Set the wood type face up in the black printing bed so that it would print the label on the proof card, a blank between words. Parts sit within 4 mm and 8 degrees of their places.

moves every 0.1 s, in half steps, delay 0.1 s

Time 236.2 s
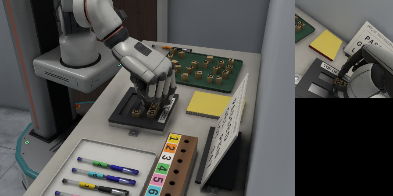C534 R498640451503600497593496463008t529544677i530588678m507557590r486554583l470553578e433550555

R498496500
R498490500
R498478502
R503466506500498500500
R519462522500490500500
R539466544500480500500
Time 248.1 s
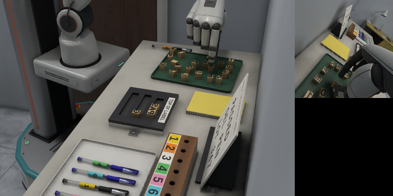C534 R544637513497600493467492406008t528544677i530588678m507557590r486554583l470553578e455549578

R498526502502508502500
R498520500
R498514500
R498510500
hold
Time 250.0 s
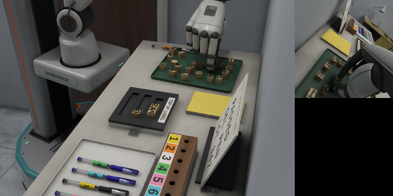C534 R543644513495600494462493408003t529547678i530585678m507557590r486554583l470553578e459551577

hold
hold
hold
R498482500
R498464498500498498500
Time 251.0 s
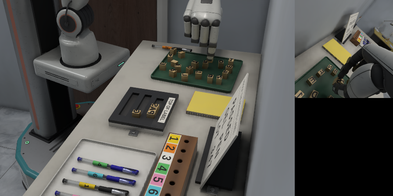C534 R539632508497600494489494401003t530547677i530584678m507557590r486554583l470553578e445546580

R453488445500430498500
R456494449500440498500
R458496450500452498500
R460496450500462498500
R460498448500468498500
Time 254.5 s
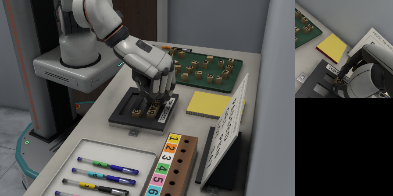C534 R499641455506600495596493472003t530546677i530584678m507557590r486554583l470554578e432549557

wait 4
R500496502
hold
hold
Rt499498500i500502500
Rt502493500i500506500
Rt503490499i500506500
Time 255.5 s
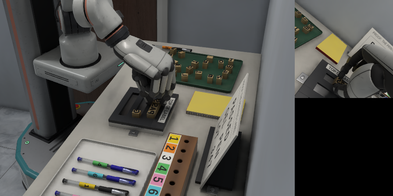C534 R499640455505600495596493472004t530546677i530584678m507557590r486554583l470554578e432549557

Rt503494500
Rt499501500i499500500
Rt497505500
Rt497505500i500498500
Rt498503500
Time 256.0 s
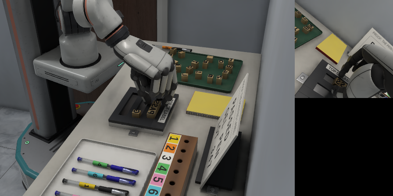C534 R499640455505600495596493472011t531540677i530589678m507557590r486554583l470554578e432549557

hold
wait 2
R498496502
R498490502
R500480502
R501468506
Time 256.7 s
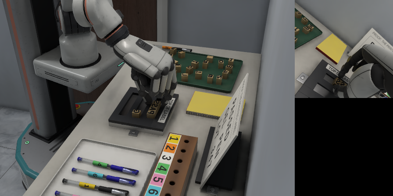C534 R499640455505600495596493472008t529543677i530588678m507557590r486554583l470554578e432549557

R501464526
R504466552
R507476580502498500500
R509484598
R510492606502500498500
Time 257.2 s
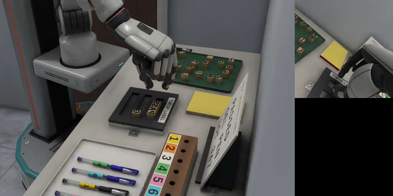C534 R500632465506600495596493473008t529543677i530588678m507557590r486554583l470554578e430545567

R511496610504500498500
R511500610
R510500606504498500500
R509504600
R508506590
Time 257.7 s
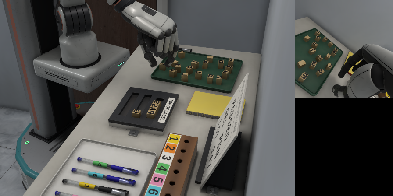C534 R503631495507600496596492473008t529543677i530588678m507557590r486554583l470554578e421543591

R507510576504498500500
R505514562
R505520542
R503520524
R501512510
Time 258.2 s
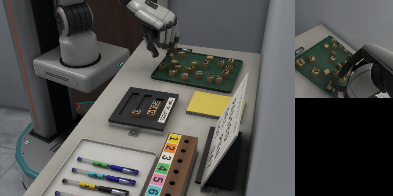C534 R505635514507600497596492473008t529543677i530588678m507557590r486554583l470554578e413545603

hold
hold
hold
hold
R500500498
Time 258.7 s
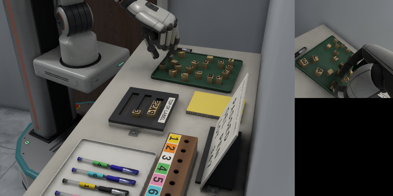C534 R505636515508600498596492473008t529543677i530588678m507557590r486554583l470554578e413545603

hold
R500500498
hold
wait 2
R498512500500502500500
R498526500
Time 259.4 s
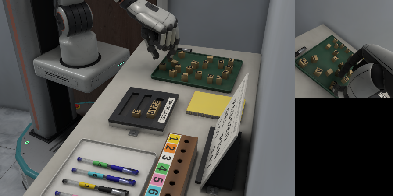C534 R505637515508600497596492473008t529543677i530588678m507557590r486554583l470554578e413545603

R498528500
R498522500
R500516500
R500510500
R500506500
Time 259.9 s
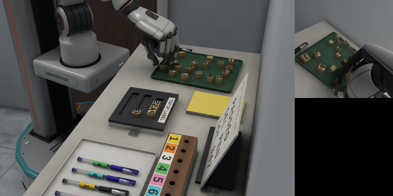C534 R505643515507600498596492473008t529543677i530588678m507557590r486554583l470554578e414544601

hold
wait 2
Rt500504500i500496500
hold
hold
Rt499503500
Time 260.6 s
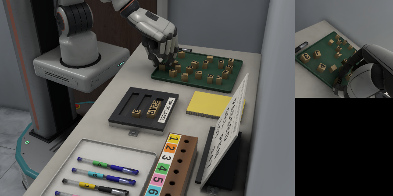C534 R505644515507600498596492473004t529546677i530585678m507557590r486554583l470554578e414544601

Rt499504500i499498500
Rt499505500i499497500
Rt499505499i499496499
Rt500504498i499494498
Rt502504498i500493497
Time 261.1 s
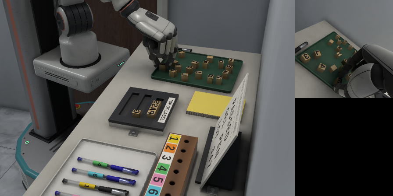C534 R505643515507600497596492473002t528548678i529586679m507557590r486554583l470554578e414544601

hold
hold
R500500500
R500498500
R498484500
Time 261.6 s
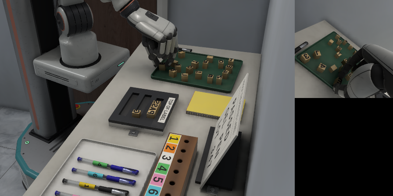C534 R505644515507600498596492473003t529546677i530584678m507557590r486554583l470554578e414544601

R498466498
R498448484
R498442466
R494450434500500500500
R491466404
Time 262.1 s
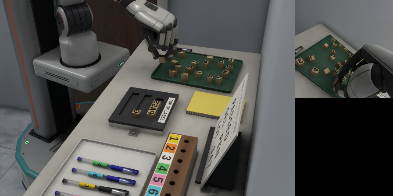C534 R505634511508600497596492473003t529546677i530584678m507557590r486554583l470554578e414544602

R491484390
R491494386
R489498385
R489502387
R490510396
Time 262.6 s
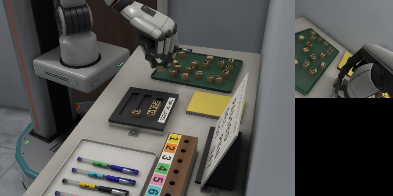C534 R502629482508600498596492473003t529546677i530584678m507557590r486554583l470554578e426543581

R492516412496502500500
R495524436
R497532458
R498532480
R500524496
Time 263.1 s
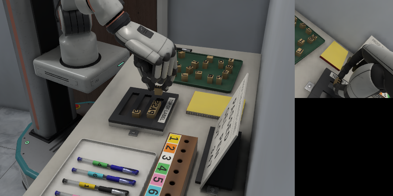C534 R501635461507600498596493472003t529546677i530584678m507557590r486554583l470554578e431547562

R500512504
hold
hold
hold
hold
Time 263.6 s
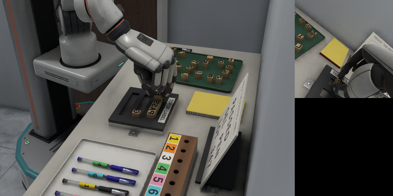C534 R501638460507600497596492472003t529546677i530584678m507557590r486554583l470554578e431547561

hold
R500498504
hold
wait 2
R500502496503502508500
R499504492504504516500
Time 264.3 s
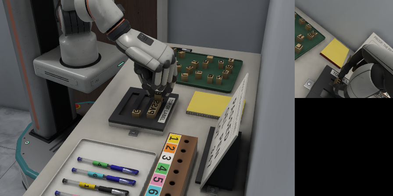C534 R501638460507600496596492472003t529546677i530584678m507557590r486554583l470554578e431547561

R501504494504502514500
R502502498
R500502500
R500502502
R498504502498500496500
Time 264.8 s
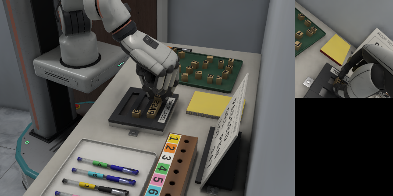C534 R501639459499600499596501471003t529546677i530584678m507557590r486554583l470554578e433548558

R496504500497500494500
R494504499497500494500
R496502500500500496500
R498502500
hold
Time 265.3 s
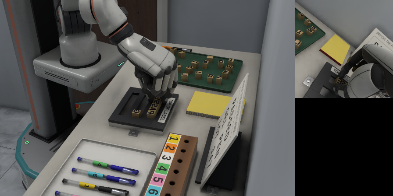C534 R500641459503600498596497471003t529547677i530584678m507557590r486554583l470554578e433548559

hold
hold
Rt503493500i500506500
Rt505490499
Rt506488499i500506500
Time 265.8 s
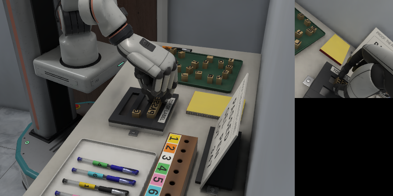C534 R500641459503600498596497471004t530545677i530585677m507557590r486554583l470554578e433548559

Rt500498500i500502500
R500498502t496505500i500499500
Rt495507501
Rt497505500
hold
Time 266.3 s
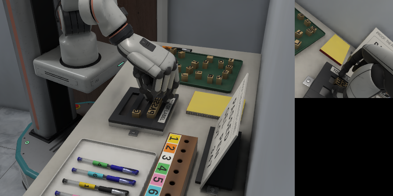C534 R500641459503600498596497471011t530541677i530589677m507557590r486554583l470554578e433548559

Rt499501500
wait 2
R498496502
R498490502
R498478502
R502466504500502500500
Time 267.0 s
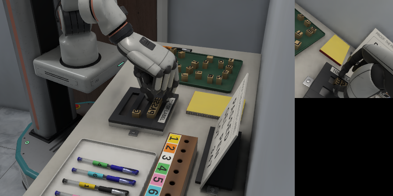C534 R500640459503600498596497471008t529543677i530589677m507557590r486554583l470554578e433548559

R519462522500514500500
R535466544500526500500
R549476561498532500500
R556484568498536498500
R556492568498536498500
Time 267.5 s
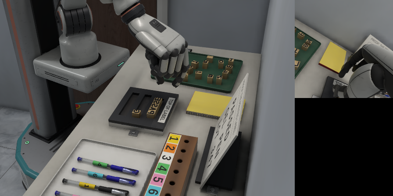C534 R509632469502600497588497452008t529543677i530589677m507557590r486554583l470554578e431545570

R551496563498532500500
R551496561500528500500
R549498559500526498500
R549498557500524498500
R549498557500524498500
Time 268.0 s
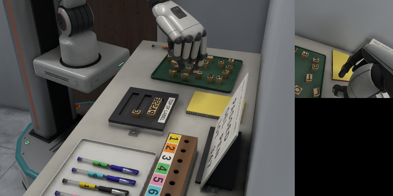C534 R523631486502600496570495429008t529543677i530589677m507557590r486554583l470554578e427543582

R549498557500526498500
R547500557500530500500
R547500555500534500500
R549500555500540498500
R549500555498546498500
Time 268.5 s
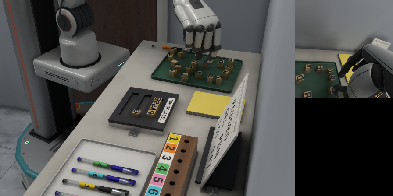C534 R536631501501600495547495412008t529543677i530589677m507557590r486554583l470554578e429543584

R549502557498556500500
R551506557498562500500
R548514553500556500500
R540520546500544500500
R524522529500532502500
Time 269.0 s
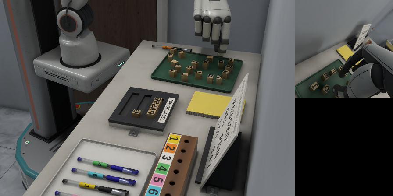C534 R550633516500600492499492400008t529543677i530589677m507557590r486554583l470554578e446546581

R512520517502520502500
R505512506
R498502500502502500500
hold
hold
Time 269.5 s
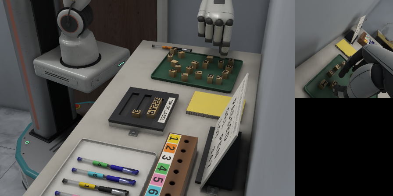C534 R552637520498600492486492401008t529543677i530589677m507557590r486554583l470554578e455549580

hold
hold
R498498498
R496498496
hold
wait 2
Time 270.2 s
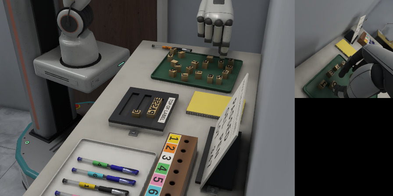C534 R552637519498600492486492401008t529543677i530589677m507557590r486554583l470554578e455549580

R498512500
R498526500
R498528500
R498520500
R498514500
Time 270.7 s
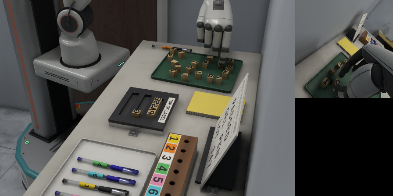C534 R552642519498600492486492401008t529543677i530589677m507557590r486554583l470554578e456550580

R498510500
R498504500
R498502500
hold
hold
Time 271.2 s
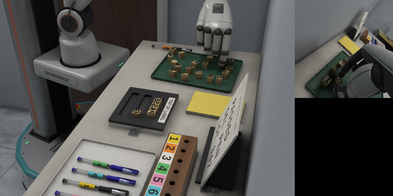C534 R552644519498600492486492401008t529543677i530589677m507557590r486554583l470554578e457550580

hold
Rt500504500i500495500
hold
Ri500497500
Rt500502500i500498500
Rt499504500
Rt499505500i500495500
Rt499506499
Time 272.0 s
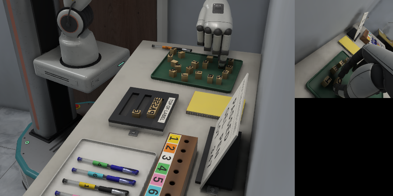C534 R552644519498600492486492401004t529546677i530585678m507557590r486554583l470554578e457550580

Ri500494499
Rt502505498i500493498
hold
hold
hold
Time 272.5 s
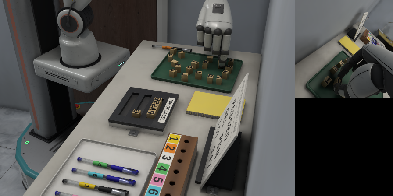C534 R552644519498600492486492401002t528547677i530584679m507557590r486554583l470554578e457550580

R498482500
R496462498500496500500
R484442488500480500500
R471438473502462500500
R455450455502444500500
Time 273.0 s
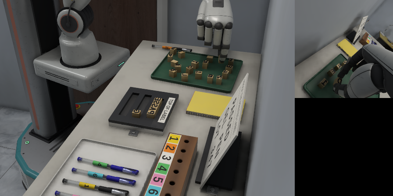C534 R551637518498600492493492401003t529547677i530584679m507557590r486554583l470554578e452548580

R445470442502434500500
R441482440500436498500
R445490446500448498500
R450494449500454498500
R452496449500464498500
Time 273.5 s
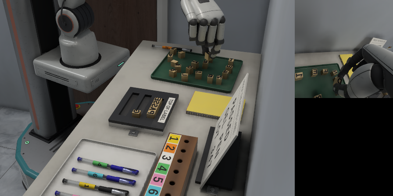C534 R538629504501600494546494411003t529547677i530584679m507557590r486554583l470554578e430543584

R450498447500470498500
R449500445500474500500
R447498444500476500500
R449498445500476500500
R447498444500476500500
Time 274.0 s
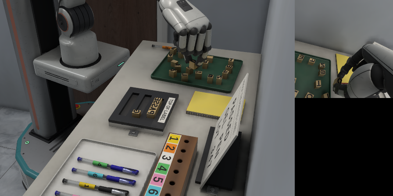C534 R525629490503600495570495428003t529547677i530584679m507557590r486554583l470554578e426543585

R447500444500474498500
R447502444500472498500
R447504444500472500500
R445508440500470502500
R447516444500468502500
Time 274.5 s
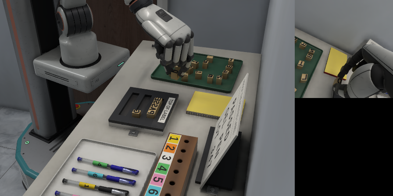C534 R511629474505600496585494448003t529547677i530584679m507557590r486554583l470554578e428544577

R459528454500472500500
R472534471500482500500
R486532487
R496524498498498500500
hold
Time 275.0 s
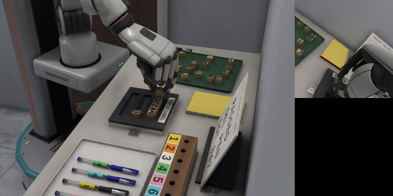C534 R502637463505600498594494466003t529547677i530584679m507557590r486554583l470554578e431546565

hold
hold
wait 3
R500500502
R502500504
hold
